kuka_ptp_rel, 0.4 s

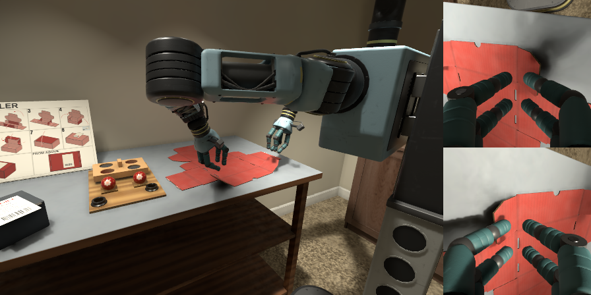R joints 107 56 -124 122 -78 42 148, 399 -106 90, 3 47 -88, 4 88 47, 12, tips 19 -15 131, 19 14 131, -19 14 131, -19 -13 131. L joints 103 68 -120 113 -67 55 119, 418 198 90, -2 -47 -88, 5 88 -47, 12, tips 19 15 131, 19 -13 131, -19 -13 131, -19 13 131. Torso joints 660. Base. Camera -147 684 385, 71 -64 -30, -66 -75 2

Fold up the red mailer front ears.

R: PTP_REL {A1 -5.00, A2 6.62, A3 0.47, A4 -1.87, A5 -0.29, A6 0.73, A7 -8.77}
R: GRIP(11.5)
L: PTP_REL {A1 -3.61, A2 2.63, A3 -0.49, A4 -4.94, A5 1.45, A6 0.05, A7 -8.75}
L: GRIP(11.1)
L: SET_thumb({thumb_x 0.0, thumb_y -1.5, thumb_z -0.1})
